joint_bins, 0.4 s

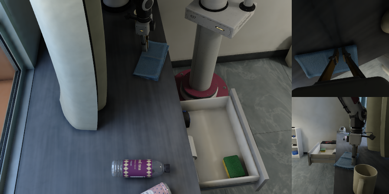R joints 10 35 100 0 46 55, 532 -94 165, 0 0 -100, -91 -41 0, 14. Camera 1349 604 1179, -45 -39 -80, -62 78 -3

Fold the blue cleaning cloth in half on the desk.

133 114 129 131 138 111 53
